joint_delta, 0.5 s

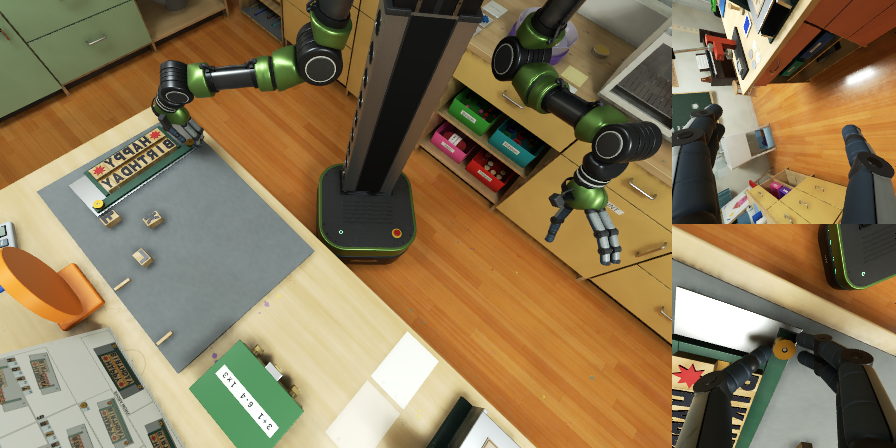R joints 86 4 77 -15 -50 -153, 96 -662 38, 3 11 -99, 28 95 11, 27, tips 0 -23 145, 12 21 147, -12 22 147. L joints 10 -12 124 0 -100 -1, 495 294 252, 77 14 -62, -61 -9 -78, 126, tips 0 75 145, 12 -74 147, -12 -74 147. Torso joints 766. Base. Camera 734 -315 869, -41 10 -91, 2 99 10

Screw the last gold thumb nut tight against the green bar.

R506500497525511459501t500501500i500500500m500500500 Li500500500m500500500 B500500500
